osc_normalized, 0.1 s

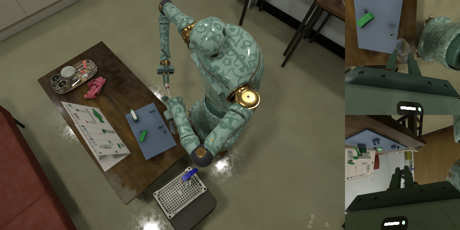R 323 -257 636, 38 86 -34, -92 36 -15, 11. L 413 38 726, 0 -16 -99, -100 3 0, 27. Base. Camera 632 549 1866, -17 -42 -89, -89 45 -4

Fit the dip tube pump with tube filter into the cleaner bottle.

[0.000, 0.000, 0.000, 0.000, 0.000, 0.000, 1.00, 0.113, 0.014, -0.006, -0.003, -0.002, 0.056, 0.68, 0.000, 0.000, 0.000]
